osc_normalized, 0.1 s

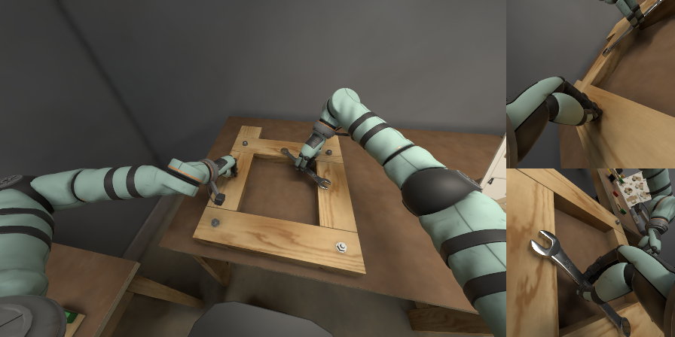R 566 -64 50, 2 3 -100, -73 69 0, 13, tips 13 26 105, 17 52 105, 4 52 105. L 500 161 48, 31 -6 -95, -89 33 -32, 0, tips 11 -42 103, 18 -41 105, 3 -43 105. Base. Camera 168 17 459, 66 16 -74, 19 -98 -3

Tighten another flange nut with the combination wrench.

[0.000, 0.000, 0.000, 0.000, 0.000, 0.000, 1.00, 0.000, 0.000, 0.000, 0.000, 0.000, 0.000, 0.000, 0.000, 0.000, 0.000, 0.000, 0.000, 0.000, 0.000, 0.000, 1.00, 0.000, 0.000, 0.000, 0.000, 0.000, 0.000, 0.000, 0.000, 0.000, 0.000, 0.000, 0.000]
